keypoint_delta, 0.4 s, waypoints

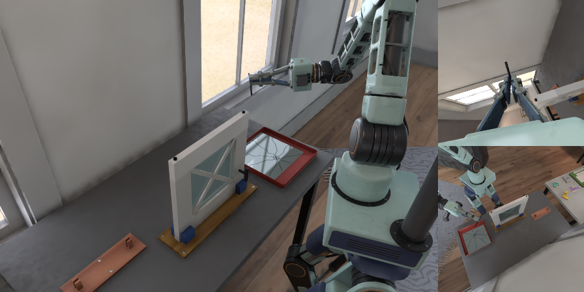R 131 531 1056, -99 14 0, 14 99 0, 5. Base. Camera 934, 1 61 79, 100 -2 0

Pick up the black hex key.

R506518492501473499495465499
